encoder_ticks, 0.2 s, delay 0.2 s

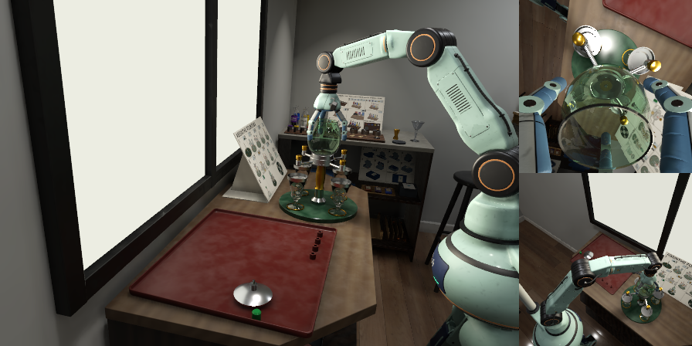R joints 34 30 72 2 75 -24, 478 -312 285, -1 0 -100, 98 -18 -2, 124, tips 0 -70 147, 60 35 148, -60 36 148. Torso joints 315. Base. Camera 352 1048 562, 25 -92 -31, -96 -27 4
2431,2387,2866,2076,2904,1777,124,0,-70,147,60,35,148,-60,36,148,315,0,0,2048

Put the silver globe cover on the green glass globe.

2431,2382,2850,2075,2926,1778,127,0,-72,147,62,36,146,-62,36,147,315,0,0,2048
